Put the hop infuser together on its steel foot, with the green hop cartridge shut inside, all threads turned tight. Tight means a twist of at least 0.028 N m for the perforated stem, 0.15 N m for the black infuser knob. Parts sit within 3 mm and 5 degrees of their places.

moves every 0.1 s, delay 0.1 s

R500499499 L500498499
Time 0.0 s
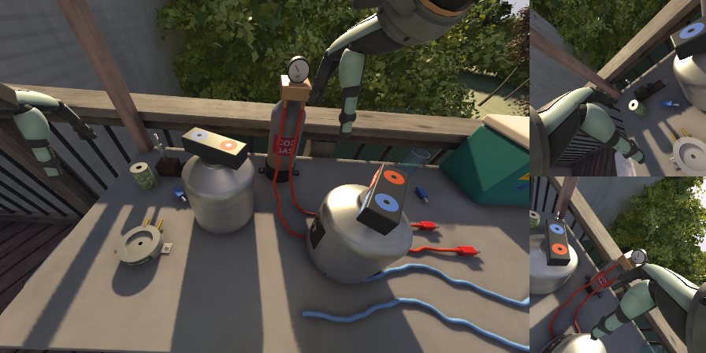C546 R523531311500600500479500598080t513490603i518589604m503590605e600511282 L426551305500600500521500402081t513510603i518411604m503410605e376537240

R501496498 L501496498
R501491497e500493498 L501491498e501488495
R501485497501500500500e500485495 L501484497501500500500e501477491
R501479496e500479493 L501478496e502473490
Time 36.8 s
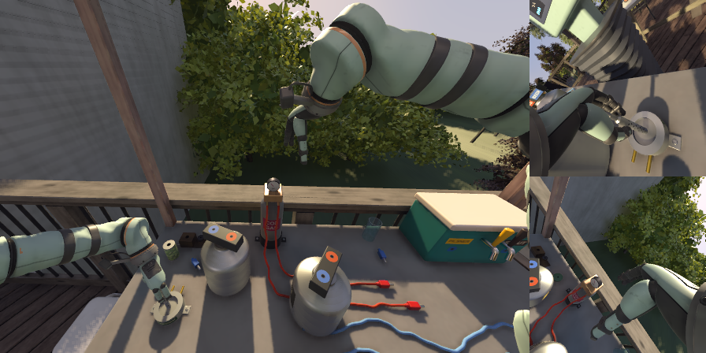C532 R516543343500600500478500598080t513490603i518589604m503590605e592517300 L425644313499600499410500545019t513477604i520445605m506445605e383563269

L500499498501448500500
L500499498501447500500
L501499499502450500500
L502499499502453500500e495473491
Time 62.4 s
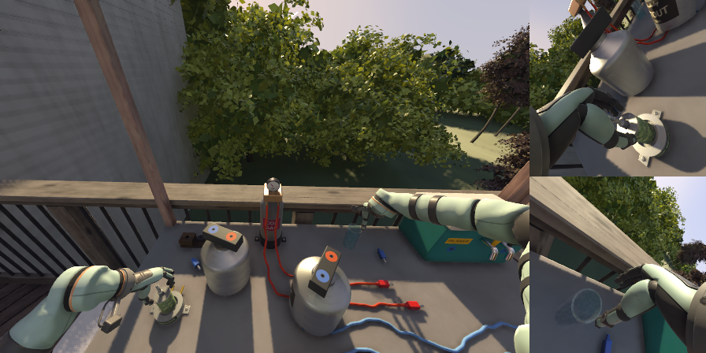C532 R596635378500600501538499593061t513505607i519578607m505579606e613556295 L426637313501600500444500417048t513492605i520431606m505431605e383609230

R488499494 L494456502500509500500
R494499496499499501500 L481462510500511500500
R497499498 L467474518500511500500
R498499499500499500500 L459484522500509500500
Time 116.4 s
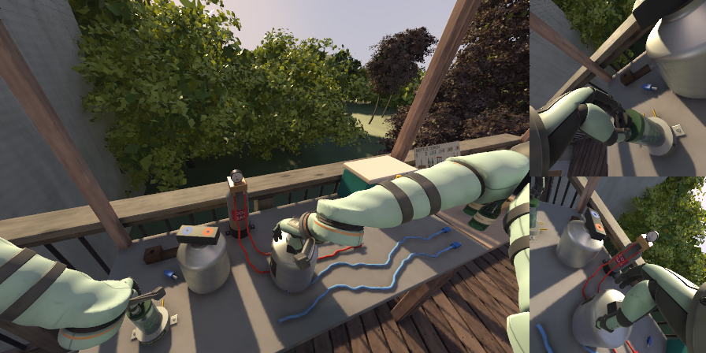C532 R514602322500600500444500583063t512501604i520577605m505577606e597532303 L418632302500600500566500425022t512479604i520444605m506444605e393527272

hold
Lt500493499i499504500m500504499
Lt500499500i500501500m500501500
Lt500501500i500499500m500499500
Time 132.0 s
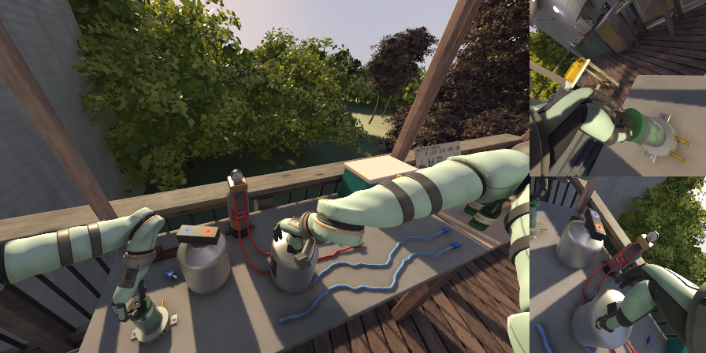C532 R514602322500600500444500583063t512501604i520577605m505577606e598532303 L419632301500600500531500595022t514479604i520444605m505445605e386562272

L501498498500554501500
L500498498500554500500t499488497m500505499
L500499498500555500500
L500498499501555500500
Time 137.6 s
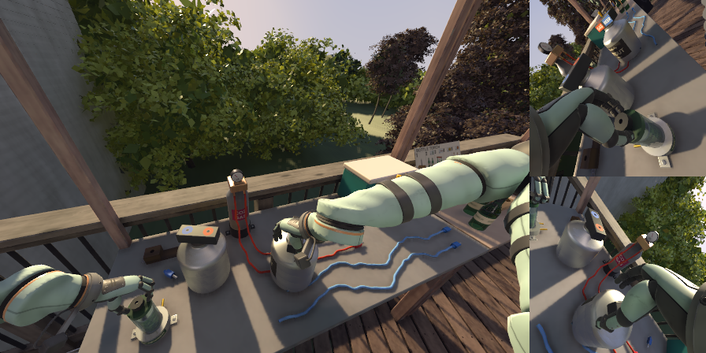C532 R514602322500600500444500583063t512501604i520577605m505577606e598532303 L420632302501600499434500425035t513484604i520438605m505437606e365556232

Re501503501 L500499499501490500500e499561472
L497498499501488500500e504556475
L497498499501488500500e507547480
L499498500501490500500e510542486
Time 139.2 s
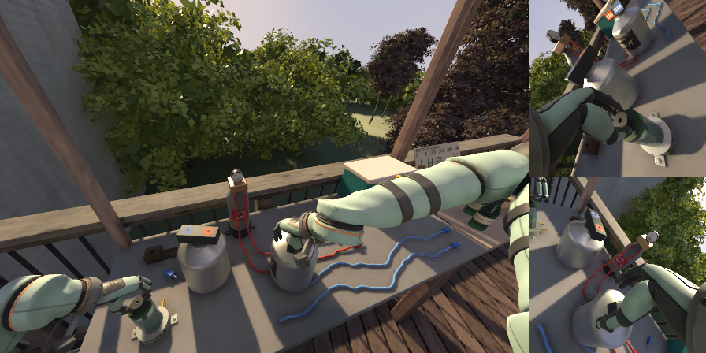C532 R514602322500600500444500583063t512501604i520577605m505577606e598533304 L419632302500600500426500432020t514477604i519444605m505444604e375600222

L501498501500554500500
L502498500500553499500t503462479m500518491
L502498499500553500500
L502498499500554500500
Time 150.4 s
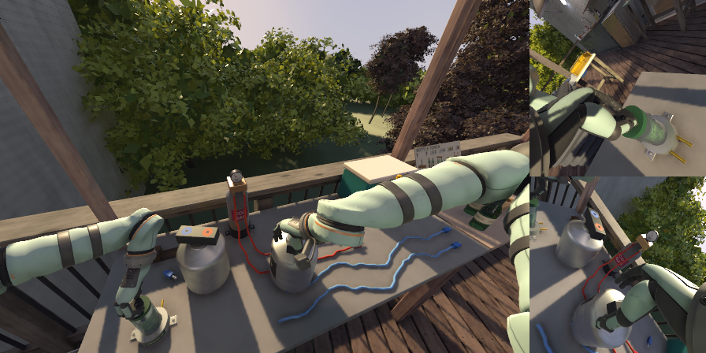C532 R514602322500600500444500583063t512501604i520577605m505577606e597532303 L420633302500600499503501600013t529473603i520442606m503453604e383567269

Lt500501500i500499500m500499500
L496497497501502501500t499501500m500498500
Lt498502500i500498500m500497500
Lt497502500i500498500m500495500
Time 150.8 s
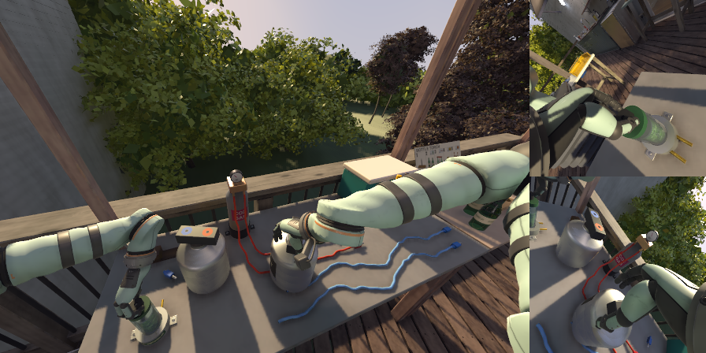C532 R514602322500600500444500583063t512501604i520577605m505577606e597532303 L420633302500600500504500600016t531475602i520440606m503454604e383567270

Lt496506501i500494500m500489501
Lt493514502i500490500m500478502
Lt486514502i500493500m501474501
Lt487507501i500498499m503482500
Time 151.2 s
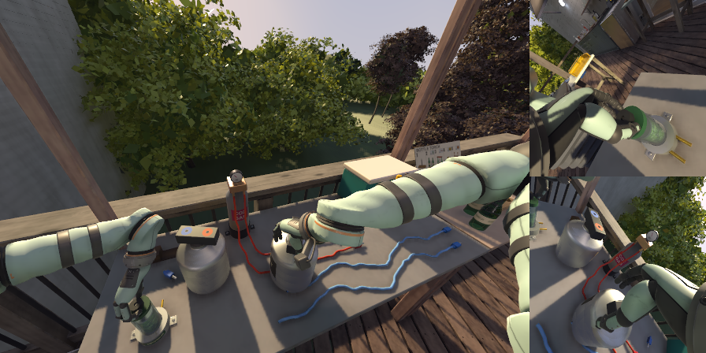C532 R514602322500600500444500583063t512501604i520577605m505577606e598533303 L420632301500600500505500600041t523487604i520432606m503435605e383566270

Li500502499m502497500
Lt496499500m501504501
Lt498499500
hold
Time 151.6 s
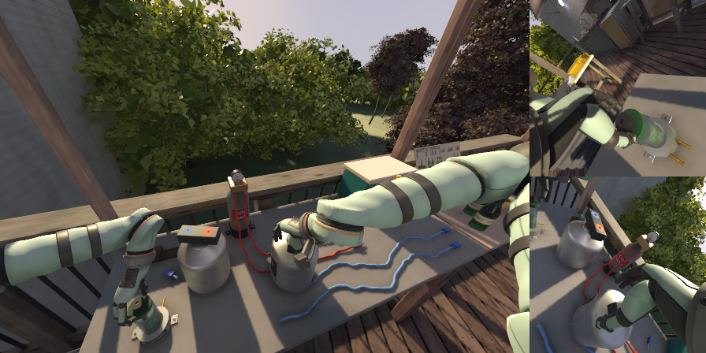C532 R514602322500600500444500583063t512501604i520577605m505577606e598533304 L420632302500600500505500600042t514488604i520434605m505433605e384566270

hold
L500498498t499500500
L500497498
L500495499
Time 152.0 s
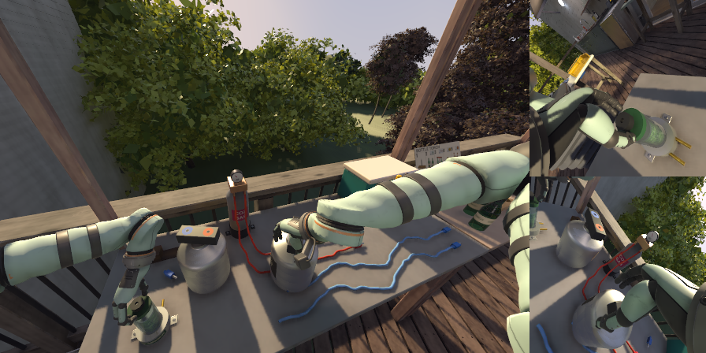C532 R514602322500600500444500583063t512501604i520577605m505577606e598533304 L420632302500600500505500600042t513488604i520434605m505434605e384566270

L500491500
L501484499
L501476499
L500469499e498485499
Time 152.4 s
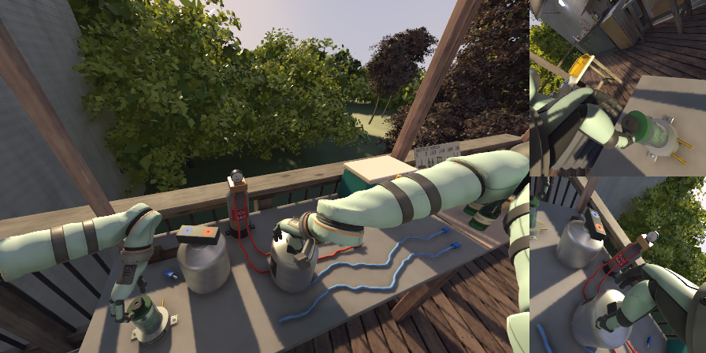C532 R514602322500600500444500583063t512501604i520577605m505577606e598533304 L420626302500600500505500600042t513488604i520434605m505434605e383562270

L500466499
L500468499
L500473499
L501481499
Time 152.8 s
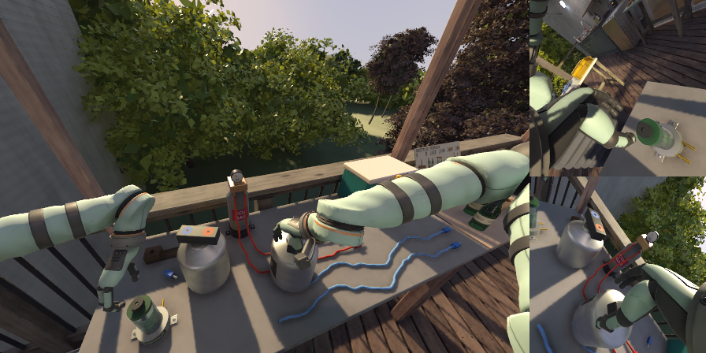C532 R514602322500600500444500583063t512501604i520577605m505577606e598533304 L420612302499600500505500600042t513488604i520434605m505434605e382554269

L500488499
L500494499
hold
hold
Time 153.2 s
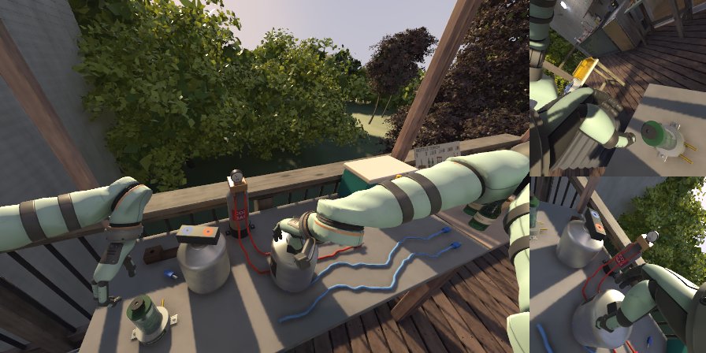C532 R514602322500600500444500583063t512501604i520577605m505577606e598533304 L420610302500600500505500600042t513488604i520434605m505434605e382553268

hold
hold
hold
L500499498
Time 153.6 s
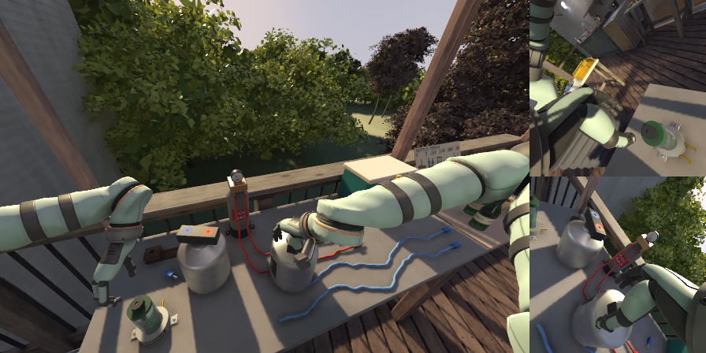C532 R514602322500600500444500583063t512501604i520577605m505577606e598533304 L420610302500600500505500600042t513488604i520434605m505434605e382553268

hold
L500499499
hold
L500499499
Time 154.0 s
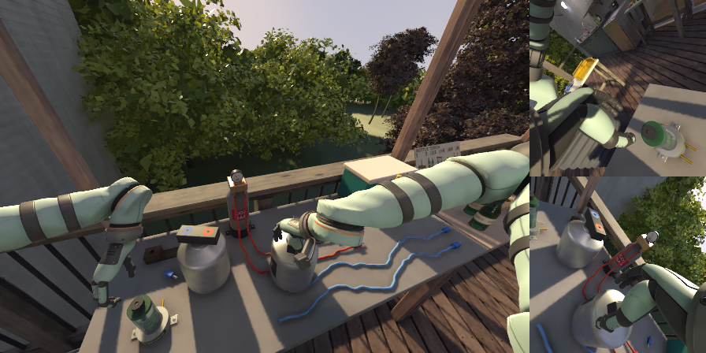C532 R514602322500600500444500583063t512501604i520577605m505577606e598533304 L420610302500600500505500600042t513488604i520434605m505434605e382553268

hold
hold
hold
hold
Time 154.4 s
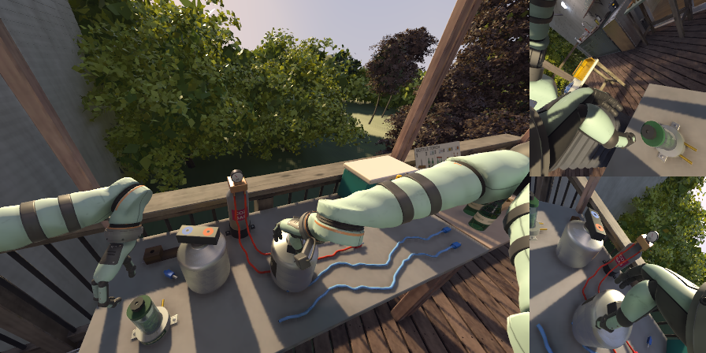C532 R514602322500600500444500583063t512501604i520577605m505577606e598533304 L420610302500600500505500600042t513488604i520434605m505434605e382553268

hold
hold
hold
hold
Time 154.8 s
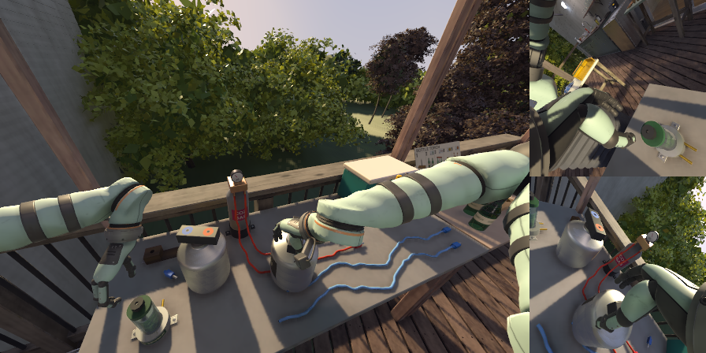C532 R514602322500600500444500583063t512501604i520577605m505577606e598533304 L420610302500600500505500600042t513488604i520434605m505434605e382553268

hold
hold
hold
hold
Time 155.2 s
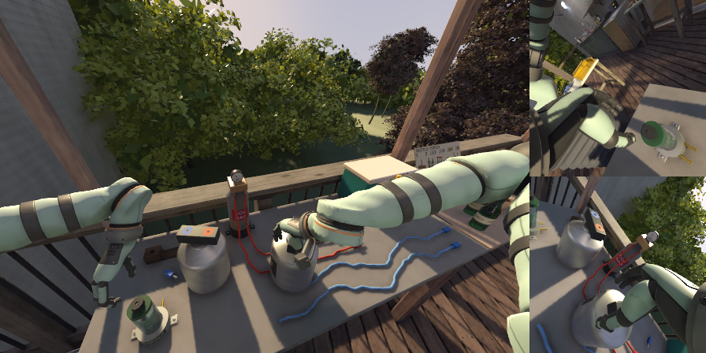C532 R514602322500600500444500583063t512501604i520577605m505577606e598533304 L420610302500600500505500600042t513488604i520434605m505434605e382553268

done
